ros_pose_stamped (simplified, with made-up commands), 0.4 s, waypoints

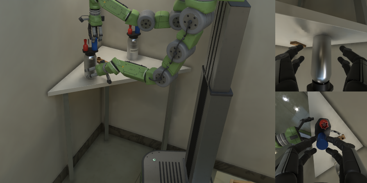R 550 -258 1076, 0 0 -100, 39 -92 0, 26, tips 19 -21 147, 18 22 147, -18 21 147, -18 -21 147. L 543 -208 891, 49 -68 -55, 80 59 -1, 99, tips 18 58 147, 18 -57 147, -18 -58 147, -18 58 147. Base. Camera 359 1517 1942, -3 -82 -57, -100 0 6
right_pose: {position: {x: 0.5497, y: -0.2584, z: 1.0764}, orientation: {x: -0.980, y: -0.201, z: -0.001, w: 0.002}}
right_gripper: {position: 0.0264}
right_thumb: {thumb_x: 0.0186, thumb_y: -0.0208, thumb_z: 0.1469}
right_index: {index_x: 0.0184, index_y: 0.0216, index_z: 0.1470}
right_middle: {middle_x: -0.0184, middle_y: 0.0210, middle_z: 0.1468}
right_ring: {ring_x: -0.0184, ring_y: -0.0212, ring_z: 0.1465}
left_pose: {position: {x: 0.5433, y: -0.2081, z: 0.8911}, orientation: {x: 0.394, y: 0.787, z: -0.218, w: 0.422}}
left_gripper: {position: 0.0995}
left_thumb: {thumb_x: 0.0179, thumb_y: 0.0580, thumb_z: 0.1467}
left_index: {index_x: 0.0184, index_y: -0.0575, index_z: 0.1468}
left_middle: {middle_x: -0.0184, middle_y: -0.0577, middle_z: 0.1468}
left_ring: {ring_x: -0.0184, ring_y: 0.0584, ring_z: 0.1468}
base: {forward: 0.0000, left: 0.0000, turn_left: 0.000}

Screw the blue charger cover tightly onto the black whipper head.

right_pose: {position: {x: 0.5497, y: -0.2588, z: 1.0759}, orientation: {x: -0.980, y: -0.201, z: -0.001, w: 0.002}}
right_gripper: {position: 0.0260}
right_thumb: {thumb_x: 0.0181, thumb_y: -0.0215, thumb_z: 0.1470}
right_index: {index_x: 0.0184, index_y: 0.0207, index_z: 0.1468}
right_middle: {middle_x: -0.0184, middle_y: 0.0217, middle_z: 0.1465}
right_ring: {ring_x: -0.0184, ring_y: -0.0216, ring_z: 0.1469}
left_pose: {position: {x: 0.5093, y: -0.1841, z: 0.8831}, orientation: {x: 0.393, y: 0.788, z: -0.154, w: 0.449}}
left_gripper: {position: 0.1002}
left_thumb: {thumb_x: 0.0179, thumb_y: 0.0589, thumb_z: 0.1465}
left_index: {index_x: 0.0184, index_y: -0.0578, index_z: 0.1467}
left_middle: {middle_x: -0.0184, middle_y: -0.0581, middle_z: 0.1468}
left_ring: {ring_x: -0.0184, ring_y: 0.0593, ring_z: 0.1462}
base: {forward: 0.0003, left: 0.0001, turn_left: 0.000}
